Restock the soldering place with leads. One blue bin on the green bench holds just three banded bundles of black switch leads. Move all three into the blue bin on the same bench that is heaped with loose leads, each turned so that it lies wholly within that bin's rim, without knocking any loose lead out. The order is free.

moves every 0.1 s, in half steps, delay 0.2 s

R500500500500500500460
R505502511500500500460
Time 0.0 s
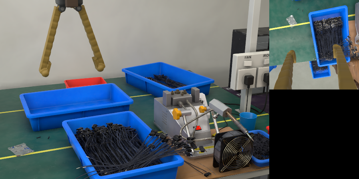C519 R454583528500600500594500534140

R510504527500500500460
R518506547
R524510566500500500460
R530514585500498500460
R535516596503498500460
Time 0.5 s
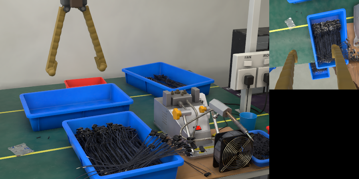C519 R458584537500600499594501534121

R537516600503498500460
R539514601503496500460
R538514603503496500460
R536516601504496498460
R537518600504496498466
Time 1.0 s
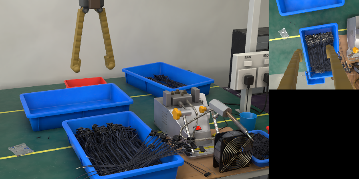C519 R468588565499600499593501536083

R539516601
R538516603503498500500
R536518601503496500500
R537516600504496498500
R539516601504496498500
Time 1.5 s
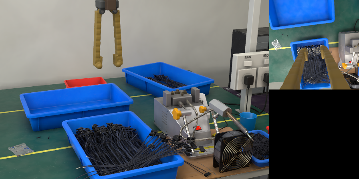C519 R478593593499600498592502539049

R538516603504496498500
R536516601503496500500
R537518600503496500500
R539516601504496498500
R536516601504496498500
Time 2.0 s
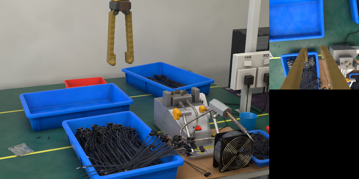C519 R488598620499600499590501543049

R537516600503496500500
R537518600503496500500
R536516601
R538516603503496500500
R539516601
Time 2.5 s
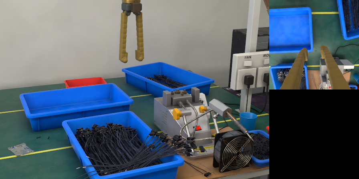C519 R498602648499600499589501546049

R537516600503496500500
R536518601504496498500
R536518601
R537518600503496500500
R537520600
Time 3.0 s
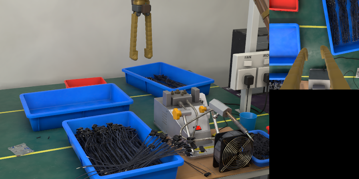C519 R508607676500600499587501549049

R536524599503496500500
R537526600503496500500
R536528599503496500500
R536530599
R535534596503498500500
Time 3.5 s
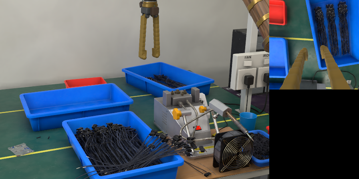C519 R518614704500600499585501552049

R536538594503496500500
R535542593
R532544586
R526544575
R522540562
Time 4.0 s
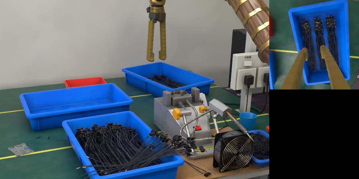C519 R528624729500600499584501554049

R517534549
R512528535
R510522524
R505510513
R502504504
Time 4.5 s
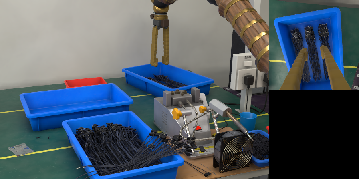C519 R532633742500600500584500554049

hold
hold
R497500500
R490512500
R481528496500498500500
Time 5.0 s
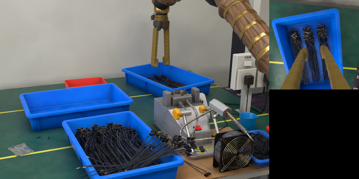C519 R532634742500600500584500554049

R475548494
R476562495500498500500
R484562498500498500500
R493554500
R498542499
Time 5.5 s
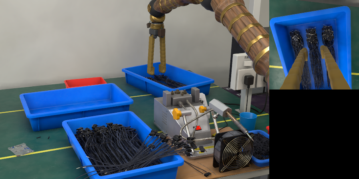C519 R527647742500600500583500555049

R500530497
R500522500
R499520502
R500512500
hold
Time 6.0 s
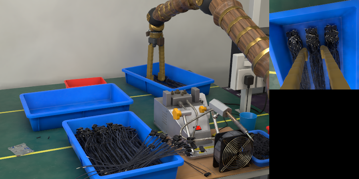C519 R527656742500600500583500555049

hold
R500498500500500500496
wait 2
R502500501
R502502501
R501504498
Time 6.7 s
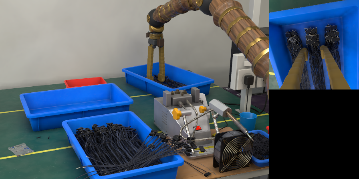C519 R527656742500600500583500555046

R500506497
R500506500
R500506500
hold
hold
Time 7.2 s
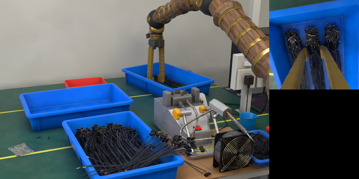C519 R527658742500600500583500555045

hold
R500500500500500500460
R500500500500500500490
R500500500500500500490
R500500500500500500490
R500500500500500500490
R500500500500500500490
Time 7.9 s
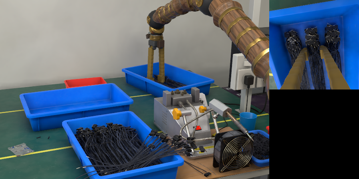C519 R527658742500600500583500555043

R500500500500500500490
hold
R500498500
R500494500
R500482500
R500466500
R500446500
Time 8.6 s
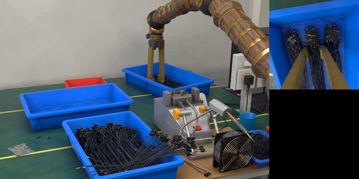C519 R527658742500600500583500555042

R500424500
R500404500
R500394500
R497390490
R493392475
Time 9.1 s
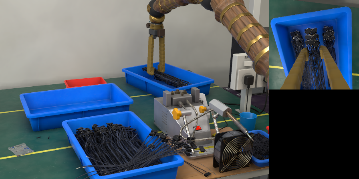C519 R527639742500600500583500555042

R488400458
R484406442
R482416428498502499500
R479430419498504499500
R473442410
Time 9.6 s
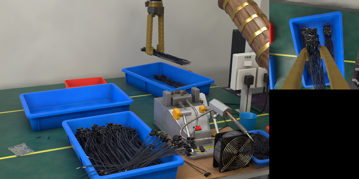C519 R524611731500600501583500555042

R472454402497504500500
R472466397
R471474396496502499500
R471482396496504499500
R470490393497504500500
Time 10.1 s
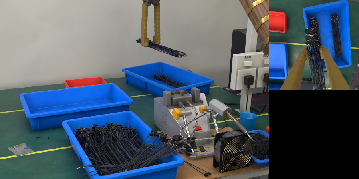C519 R517599708500600501585500553042

R470494393497504500500
R470496393
R472496394496504499500
R470496393
R470498393497502500500
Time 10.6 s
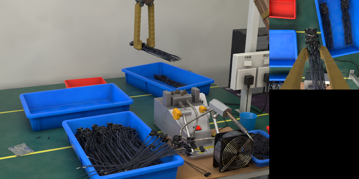C519 R509597679500600501587500550042

R469498392497504500500
R470496393
R472498394497504500500
R470498393497504500500
R470498393
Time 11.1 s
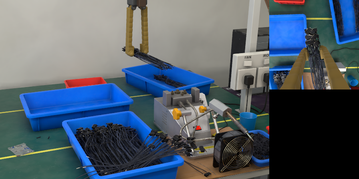C519 R500597646500600501589500546042

R469496395496502499500
R469498395496504499500
R470498393497504500500
R470498393497504500500
R470498393
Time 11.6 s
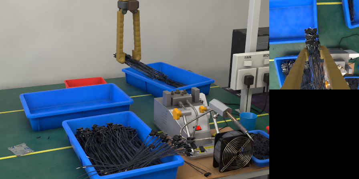C519 R492597617500600501590499543042

R469498395496504499500
R469502395
R471510396496502502500
R472522397496504502500
R473534400
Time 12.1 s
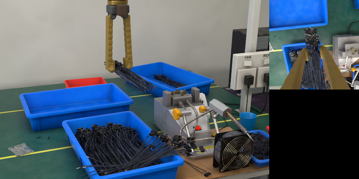C519 R484598587501600501592499540042

R473548410497502500500
R475566421
R482578438
R488580458
R493574475
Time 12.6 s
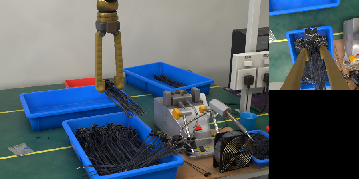C519 R477611563501600501593499538042

R496564488
R497548493
R500534497
R500518500
R500506500
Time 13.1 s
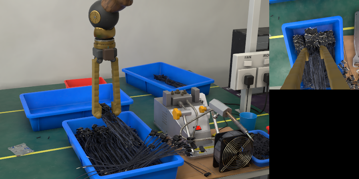C519 R476629558500600500592500538042

hold
hold
R500502500
R500506500
R500508500
R500508500
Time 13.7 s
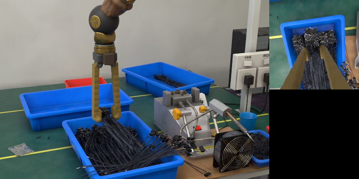C519 R476631558500600500592500538042

R500510500
R500510500
R500508500
R502508501
R502508501
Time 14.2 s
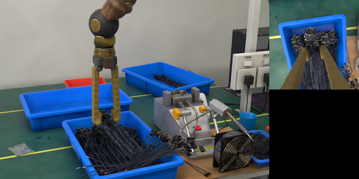C519 R475634558500600500592500538042

R500508500
R500508500
R500508500
R500508500
R500508500
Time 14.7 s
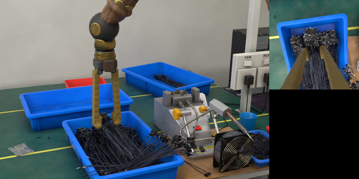C519 R476637558500600500592500538042

R500508500
R500508500
R500510500
R501510498
R501508498
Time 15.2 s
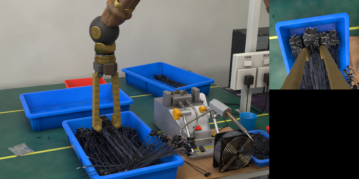C519 R476640558500600500592500538042

R500508500
R500498500
hold
hold
hold
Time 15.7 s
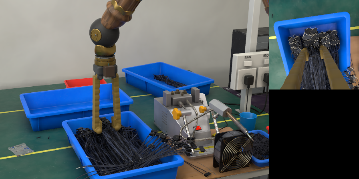C519 R476641558500600500592500538042

hold
hold
R500500500500500500510
R500500500500502500507
hold
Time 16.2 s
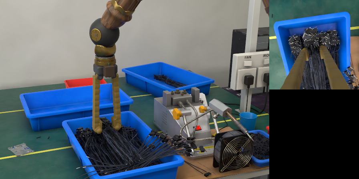C519 R476641558500600500592500538042

hold
hold
hold
R500496500
R500480500
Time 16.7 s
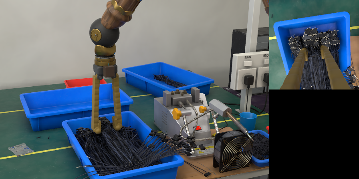C519 R476641558500600500593500537049

R500460500
R500438503
R502422511
R507416532
R512420555498498499500
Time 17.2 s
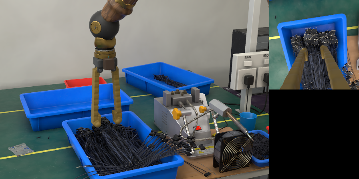C519 R476630559500600500593500537049

R519442577
R522466594500498500500
R523486602501496498500
R525498603501496498500
R524502605503496500500
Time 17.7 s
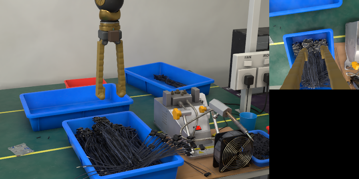C519 R480614578499600499592501539049

R524500605503496500500
R524502605504496498500
R524502605504496498500
R524500605503496500500
R524500605503494500500
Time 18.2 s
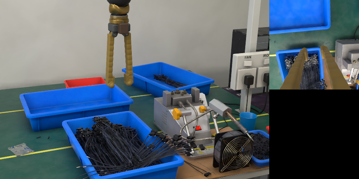C519 R486614606499600499591501542049

R524500605
R524500605504496498500
R525500603504496498500
R523500602503496500500
R524502605503496500500
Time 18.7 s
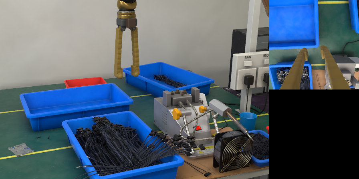C519 R493614635500600499589501546049

R524500605503496500500
R522500604503496500500
R522500604503496500500
R523500602503496500500
R525500603503496500500
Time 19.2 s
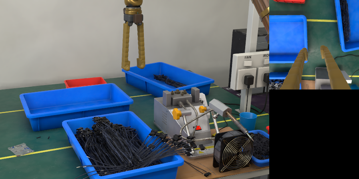C519 R499614664500600499587501550049

R524502605503496500500
R522502604503494500500
R524500605
R522500604503496500500
R523506602503496500500
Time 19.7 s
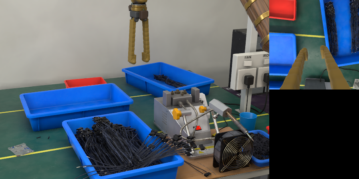C519 R506615693500600499584501554049

R523512602503496500500
R523522599
R520534593502498501500
R516544578
R513552561
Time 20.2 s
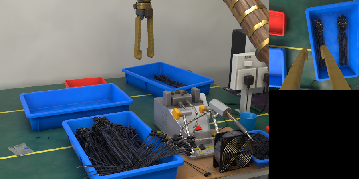C519 R512618721500600499583500556049

R507552539
R504548522
R501536508
R500524503
hold
